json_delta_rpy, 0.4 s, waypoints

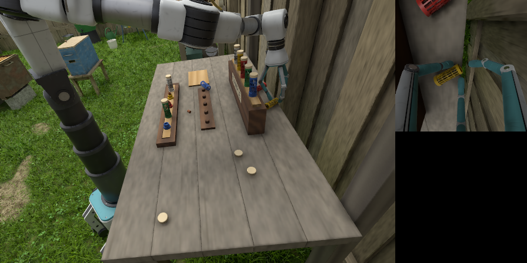R 675 -479 824, -2 -16 -99, 40 -91 14, 38, tips 0 -25 200, 22 12 200, -22 13 199. Base. Camera -51 -857 1316, 46 62 -63, 73 -67 -12

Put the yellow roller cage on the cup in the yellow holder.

{"arm": {"position": {"x": 1.1, "y": -0.4, "z": -7.5}, "rotation": {"roll": -0.8, "pitch": -0.3, "yaw": 0.1}, "grip": 0.14, "thumb": {"thumb_x": 0.0, "thumb_y": 8.0, "thumb_z": 0.0}, "index": {"index_x": -6.6, "index_y": -4.0, "index_z": 0.0}, "middle": {"middle_x": 6.4, "middle_y": -3.4, "middle_z": 0.0}}, "base": {"forward": 0.3, "left": 0.7, "turn_left": 0.0}}
